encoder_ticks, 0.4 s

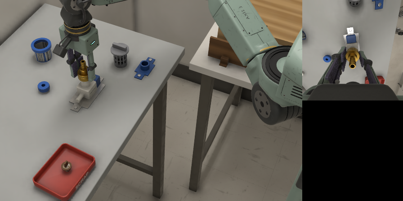R joints 36 113 -83 94 -67 95 -27, 719 129 939, 0 0 -100, -100 5 0, 35. Torso joints 575. Camera 107 800 1820, 34 -57 -75, -86 -52 0
2458,3330,1107,3114,1290,3131,1740,35,575

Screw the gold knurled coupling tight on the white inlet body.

2456,3331,1102,3112,1291,3128,2315,0,576
